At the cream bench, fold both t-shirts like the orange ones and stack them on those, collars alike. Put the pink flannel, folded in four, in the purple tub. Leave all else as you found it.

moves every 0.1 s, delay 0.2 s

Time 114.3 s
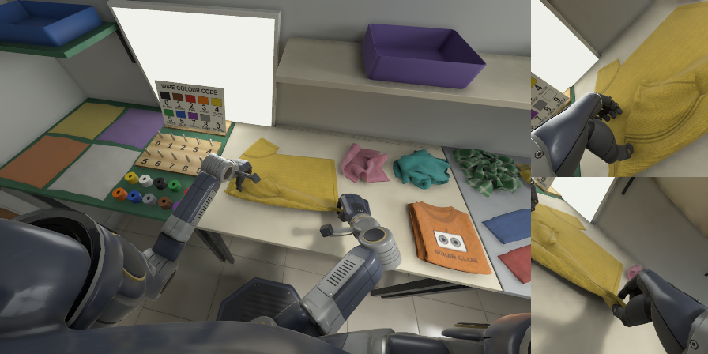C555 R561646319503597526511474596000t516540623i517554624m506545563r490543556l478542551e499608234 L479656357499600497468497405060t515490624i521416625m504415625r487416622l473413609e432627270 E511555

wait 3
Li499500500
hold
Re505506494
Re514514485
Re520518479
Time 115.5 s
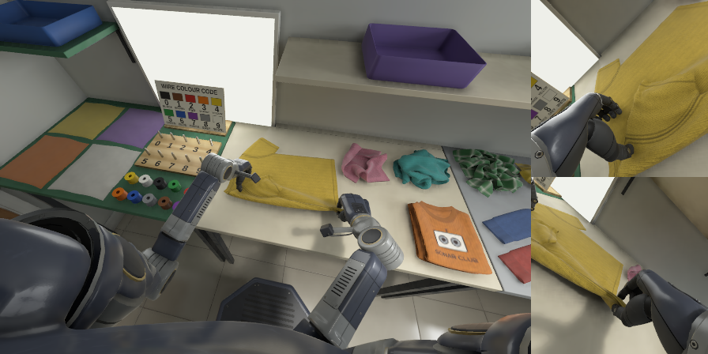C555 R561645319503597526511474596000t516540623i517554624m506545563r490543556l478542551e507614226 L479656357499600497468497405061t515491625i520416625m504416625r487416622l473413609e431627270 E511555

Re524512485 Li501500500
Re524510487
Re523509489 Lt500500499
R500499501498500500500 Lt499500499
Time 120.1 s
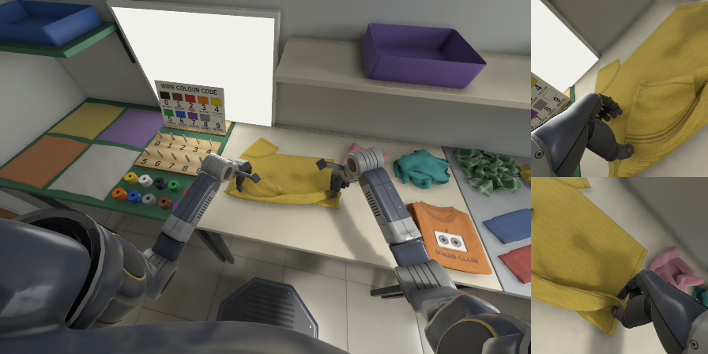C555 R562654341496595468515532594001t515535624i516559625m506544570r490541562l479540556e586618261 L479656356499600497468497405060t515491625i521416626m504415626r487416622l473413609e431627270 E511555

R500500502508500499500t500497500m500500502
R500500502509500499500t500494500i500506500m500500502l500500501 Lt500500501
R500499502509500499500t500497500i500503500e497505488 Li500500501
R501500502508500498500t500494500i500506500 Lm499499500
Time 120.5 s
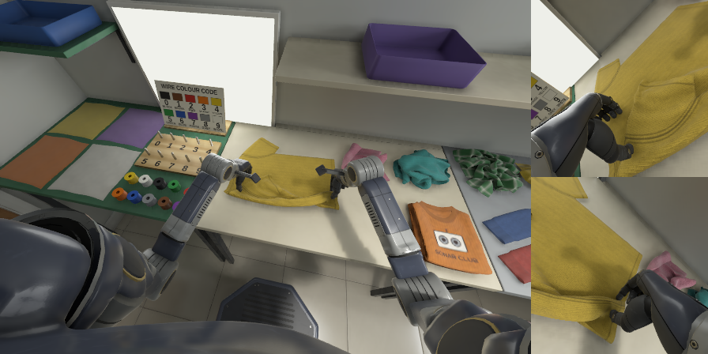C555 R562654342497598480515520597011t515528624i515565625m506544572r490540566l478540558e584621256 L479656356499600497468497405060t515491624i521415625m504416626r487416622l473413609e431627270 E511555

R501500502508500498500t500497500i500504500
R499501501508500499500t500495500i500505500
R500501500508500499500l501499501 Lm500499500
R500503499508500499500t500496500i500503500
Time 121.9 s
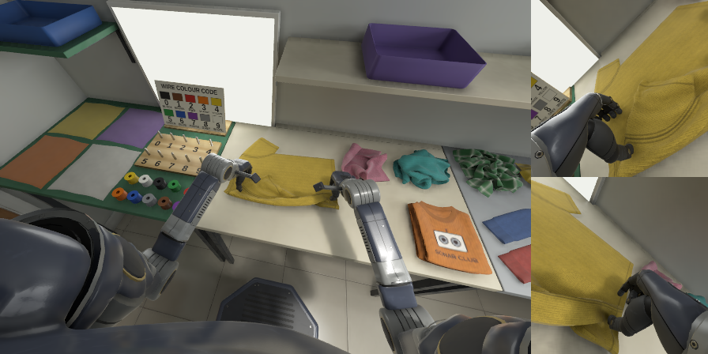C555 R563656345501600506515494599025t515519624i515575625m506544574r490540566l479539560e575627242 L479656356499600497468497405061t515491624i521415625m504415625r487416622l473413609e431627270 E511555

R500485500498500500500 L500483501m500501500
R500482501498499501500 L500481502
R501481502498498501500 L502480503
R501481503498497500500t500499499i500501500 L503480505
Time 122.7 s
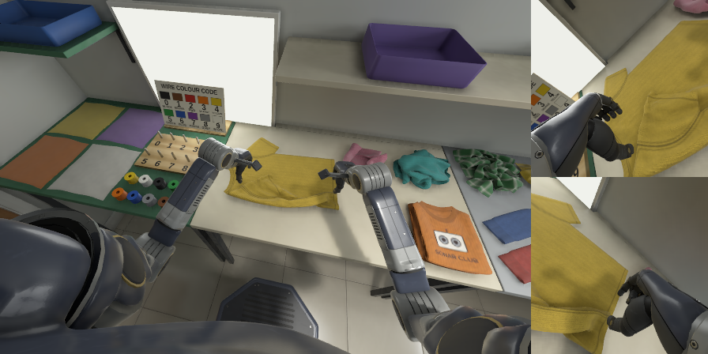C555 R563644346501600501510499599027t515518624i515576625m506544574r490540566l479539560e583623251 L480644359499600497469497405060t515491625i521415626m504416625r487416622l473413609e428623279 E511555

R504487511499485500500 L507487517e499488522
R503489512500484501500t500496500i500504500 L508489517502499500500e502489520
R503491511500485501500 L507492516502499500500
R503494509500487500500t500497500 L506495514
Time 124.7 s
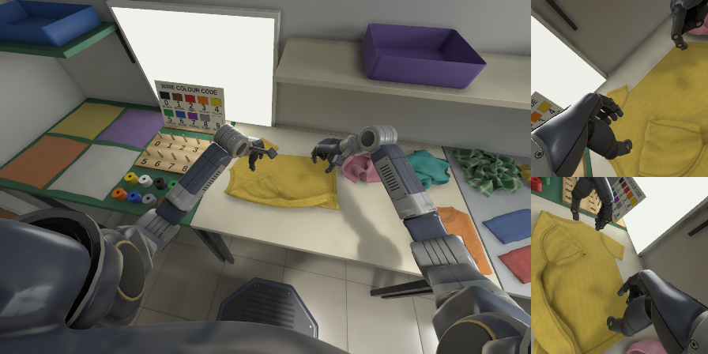C555 R550638361500600499435501576027t515517625i515575625m506544574r490540566l479540560e592606273 L492638365500600500466500406045t515483625i521423625m504423625r487426622l473423609e430618291 E511555

R483509503500488500500t500505499i500495499m500500499r500500499l500500499 L506510488500501500500t500496500i500505500m500505500r500503500l500503500
R484510503500490500500t500503500i500499500m500500501r500501500l501500500e493493513 L506511489t500498500i500502500m500501500
R485512503500491500500t500503500i500497500m499500500r500500499 L506512490t500491498i500505499m500502499r500501500
R487515502500491500500t500508499i501493499m500500498r500500498l500501498 L506514490t500497500i500502500m500501500e501505492
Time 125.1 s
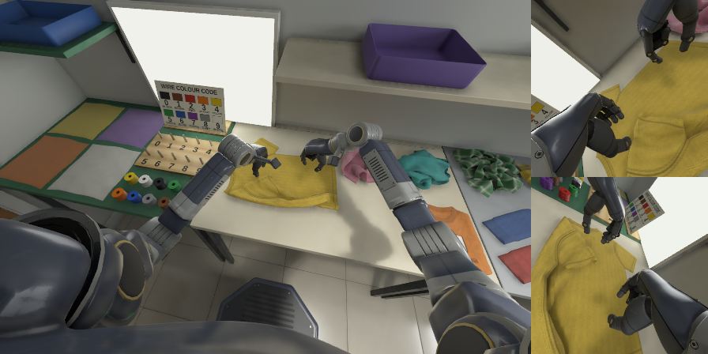C555 R542641364501600500421501561021t515521624i515571625m506544574r490540566l478539560e589604279 L495642360500600500464500407034t515478624i521429625m504429625r487430622l473428609e431621287 E511555

R489518501500492500500t500502500i500498500m500500501r500499500l500501500 L506517490t500492498i500505499m500503499
R491521501500493500500t499499500i499502500m500500501r500500501l500500501 L505518492t500503501i500498501m500500501
R493522500501495501500 L503518494
R495519500501497500500t500497500 L502515495
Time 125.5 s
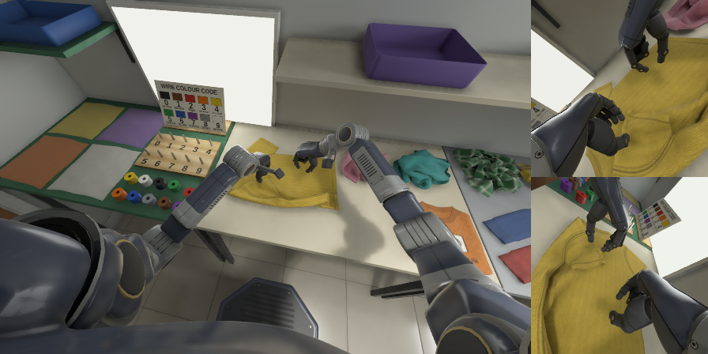C555 R536648365501600499414501550012t515528624i516565625m506543573r490540565l479540558e585602283 L498648356500600500464500407025t515472624i521433625m504431625r487431622l473428609e432623282 E511555

R497514499500498500500 L502511496i500499500
R498507499 L501505497
hold
L500500499500501500500
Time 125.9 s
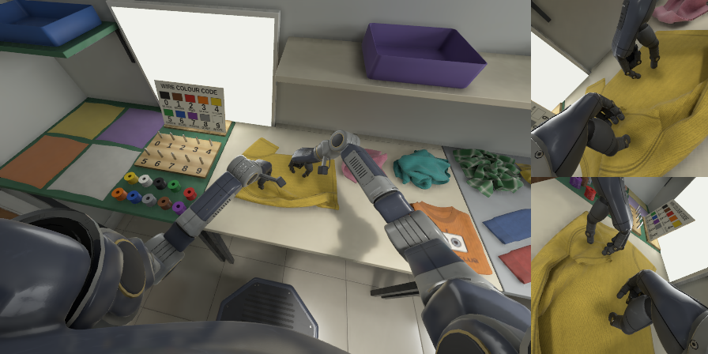C555 R533656366500600500411501545018t515524624i515569625m506544574r490540566l479539560e582604284 L499655354500600500464500407029t515475624i521431626m504431626r487431622l473428609e434625278 E511555

Ri500501501
hold
hold
Rt500501501i500502501 L499499500500498500500
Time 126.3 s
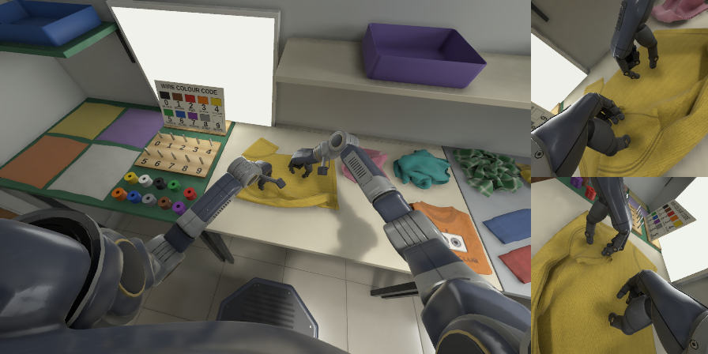C555 R533657366500600500411501545018t515523624i515569625m506543574r490540566l479539560e581604284 L499656354500600500463500407029t515475624i521431626m504431626r487431622l473428609e434625277 E511555

Ri500502500 L498499501500497500500
L496499502500496500500
L494500503500495500500
L493500504500493500500
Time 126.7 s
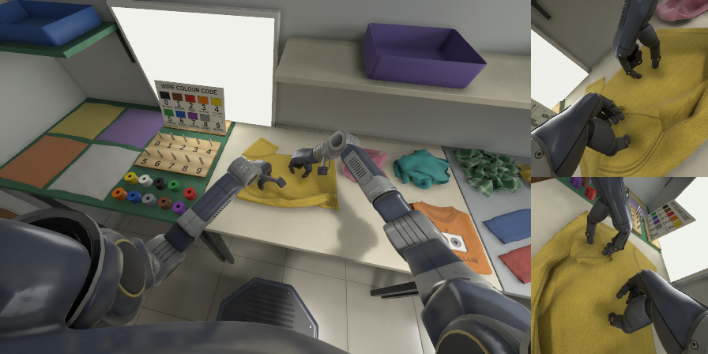C555 R533657366500600500411500545018t515524625i515569626m506543574r490540566l479539560e581604284 L498655354500600500466500406029t515475625i521431626m504431626r487431622l473428609e434625278 E511555

L493500505501492500500
L493499505501492500500
Rt500500499 L492499505500492500500
L492500505500492500500
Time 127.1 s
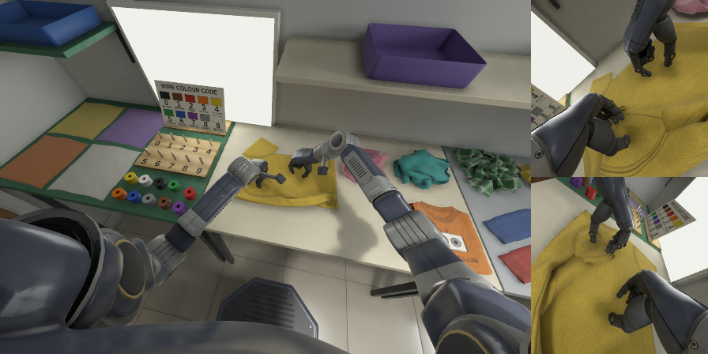C555 R533657366500600500411501545018t515524625i515570625m506543574r490540566l479539560e581604284 L495656357500600500476501403029t515475625i521431626m504431626r487431622l473428609e434625277 E511555

L492500505500492500500
Ri499502500 L493500504500493500500
L494499503500494501500
L496499502500496501500
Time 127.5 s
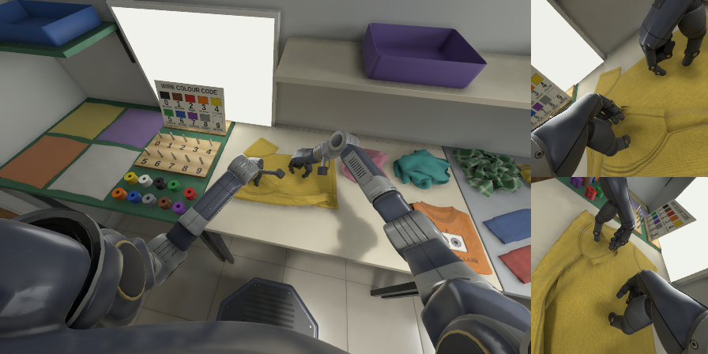C555 R533657366500600500411501545018t515524624i515570625m506543574r490540566l479539560e581604284 L492655359500600500488500401029t515475625i521431626m504431626r487431622l473428609e435625278 E511555

L497500502500497500500
hold
Ri500501500
hold
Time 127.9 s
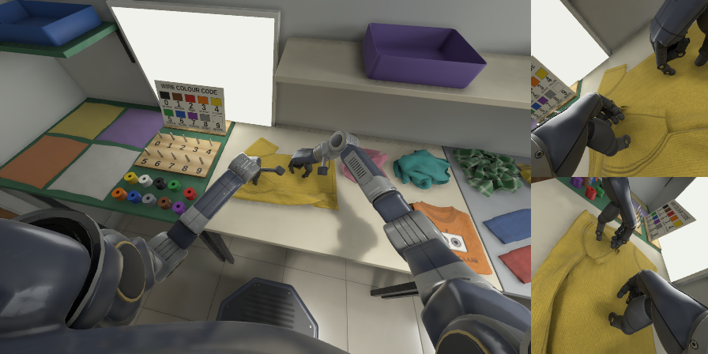C555 R533657366500600500411500545018t515524624i515570625m506543574r490540566l479539560e581604284 L490656360500600500494500400029t515475625i521431626m504431626r487431622l473428609e435625279 E511555

Rt500500501
Ri500499500
Rt500505499i500495499m500500499r500500499l500500499 Lm500500499
R500501499t501510498i501490498m500500497r500500497l500500497
Rt501507498i501493499l501500497
Rt500502500i500498500m500500497r500500497
Rm500500497r500500497l501500498 Lm500500501
Rm500500497
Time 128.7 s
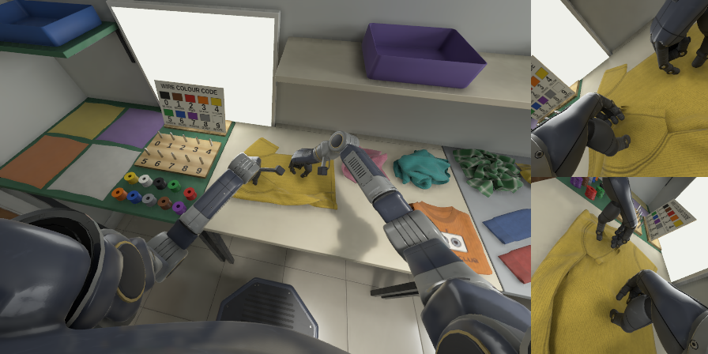C555 R533657366500600499411501545008t516531623i516563624m506543571r490540564l479539558e581604284 L490656360500600500493500400029t515475625i521431626m504431625r487431622l473428609e435625279 E511555

Rm500500499r500501499l500501499
Rt500498501i500501501
R500498499500501500500i500502501m500500501r500501501 L500498500r500499500
R501495499500502500500t500495501i500504501m500500502r500500502l500500502 L499495500500502500500
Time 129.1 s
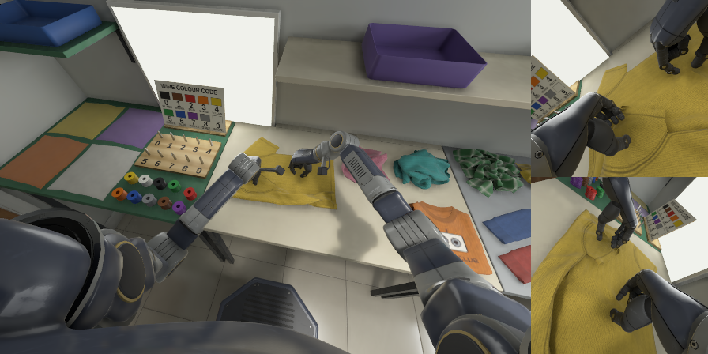C555 R533657366500600499411501545008t515531623i516564624m506543568r490540561l479540555e581604284 L490656360500600500493500400029t515475625i521431626m504431626r487431622l473428609e435625279 E511555

R501491499500504500500t499491500i499509500m500500502r499500503l500499503 L499491501500504500500t500502500i500499500m500498500r500499500l500499500
R501486499500506500500t499490500i499509500m500500502 L500487501500505500500r500499500
R501483498501508500500t500493500m500500502r500500502l500500502 L500485501500506500500t500502500i500498500m500498500r500498500l500498500e493494510
R502482498501508500500t500493500i500506500m500500502r500500502l500500501 L500485501500506500500
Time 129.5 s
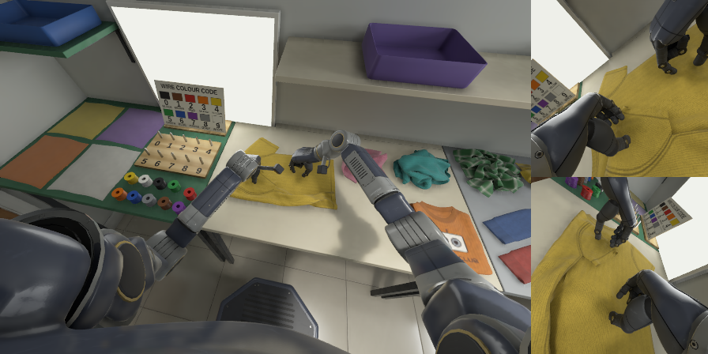C555 R534654366500600499413501549018t515524624i515570625m506543570r490540564l479539558e582604283 L490653361500600500490500401031t515476625i521430626m504430626r487430622l473428609e435624280 E511555

R502485499500507500500t500494500i500506500m500500503 L499486502500505500500t500501500i500498500m500499500l500498500
R501488499500505500500t500495500 L500489501500504500500t500501500l500499500
R501492499500503500500 L500494501500503500500
hold
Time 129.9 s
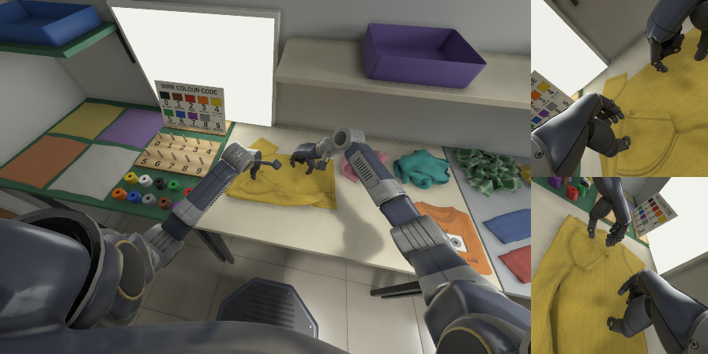C555 R534648366500600500419500558030t514515624i515579625m506543573r490540566l478539559e585604281 L490647362500600500482500402034t515477625i521428626m504429626r487428622l473426609e432622283 E511555

L499499499
hold
hold
B504500500
B514500500
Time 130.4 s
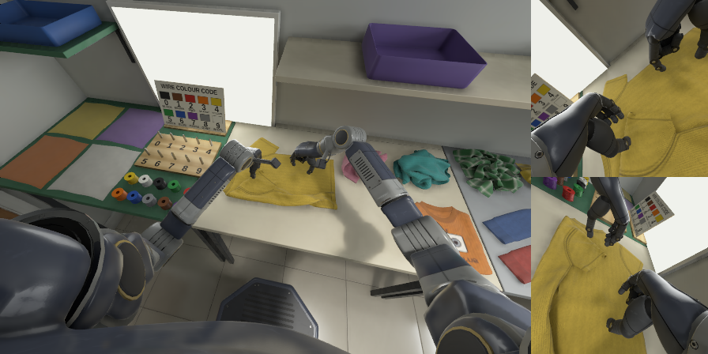C555 R535646365500600500420500560033t515514624i515580625m506543574r490540566l478539559e585604281 L490646362500600500480500402035t515478625i521428626m504428626r487428622l473426609e432622284 E511555

B526500499
L501502503500500500500 B535500499
B536500499
B528500500
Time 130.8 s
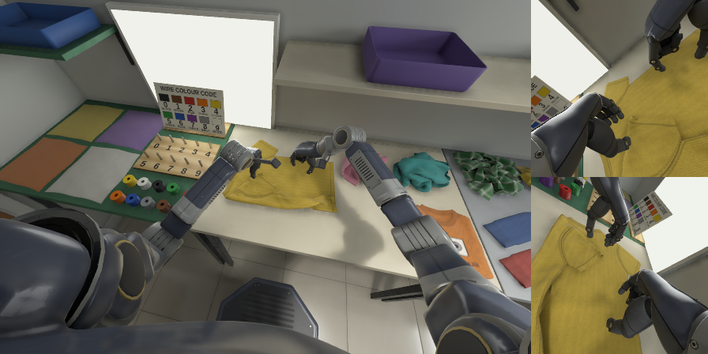C555 R535646367500600500420500560033t515514624i515580625m506543574r490540566l478539559e585604283 L490646363500600500480500402035t515478625i521428626m504428626r487428622l473426609e432622286 E511555

B514500500
L499495493
hold
hold
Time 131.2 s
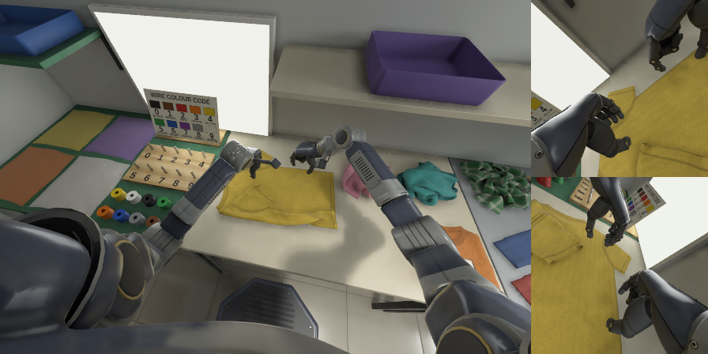C555 R534647364500600499420501560033t515514624i515580625m506543574r490540566l478539559e585604278 L490647360500600499480499402035t515478625i521428626m504428626r487428622l473426609e431622281 E511555

hold
hold
hold
hold
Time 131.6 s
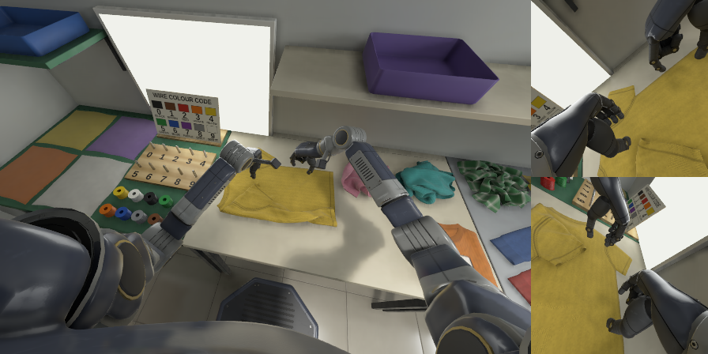C555 R535646366500600500420500560033t515514624i515580625m506543574r490540566l478539559e585604282 L490646362500600500480500402035t515478625i521428626m504428626r487428622l473426609e432622285 E511555

hold
hold
hold
Rt500498501i500503501m500500502
